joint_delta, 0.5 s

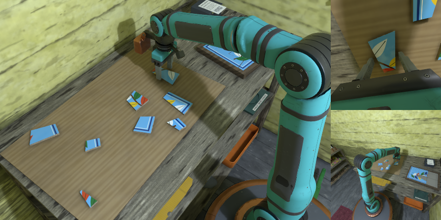R joints 7 8 104 0 68 -19, 710 -74 31, 0 0 -100, -22 98 0, 69. Camera 51 563 856, 47 -46 -76, -70 -72 0

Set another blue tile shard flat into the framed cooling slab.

R500502505500493500500
